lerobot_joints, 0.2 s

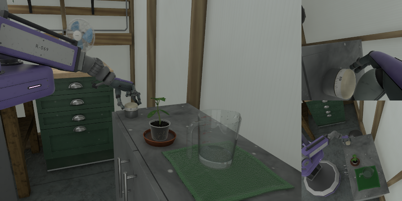R joints -85 70 13 -55 -52 34, 230 524 857, 56 -23 -80, 38 92 0, 75, tips 15 2 122, 24 92 122, 6 93 123, -8 31 78, -18 32 70. Torso joints 698. Camera 738 -324 1183, -41 86 -30, 90 43 0
{"j1.pos": -85.4, "j2.pos": 69.7, "j3.pos": 13.2, "j4.pos": -54.9, "j5.pos": -51.8, "j6.pos": 34.0, "grip.pos": 81, "thumb_x.pos": 15.1, "thumb_y.pos": 2.1, "thumb_z.pos": 122.1, "index_x.pos": 23.8, "index_y.pos": 92.0, "index_z.pos": 122.2, "middle_x.pos": 6.1, "middle_y.pos": 92.6, "middle_z.pos": 122.7, "ring_x.pos": -8.4, "ring_y.pos": 31.4, "ring_z.pos": 77.7, "little_x.pos": -18.5, "little_y.pos": 32.1, "little_z.pos": 70.3, "t1.pos": 698.2}

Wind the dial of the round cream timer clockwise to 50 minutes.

{"j1.pos": -85.4, "j2.pos": 69.8, "j3.pos": 13.2, "j4.pos": -54.9, "j5.pos": -51.8, "j6.pos": 34.0, "grip.pos": 63, "thumb_x.pos": 15.1, "thumb_y.pos": 11.4, "thumb_z.pos": 122.1, "index_x.pos": 23.8, "index_y.pos": 83.0, "index_z.pos": 123.3, "middle_x.pos": 6.1, "middle_y.pos": 82.9, "middle_z.pos": 122.7, "ring_x.pos": -8.5, "ring_y.pos": 31.3, "ring_z.pos": 77.1, "little_x.pos": -18.0, "little_y.pos": 32.3, "little_z.pos": 70.8, "t1.pos": 698.2}
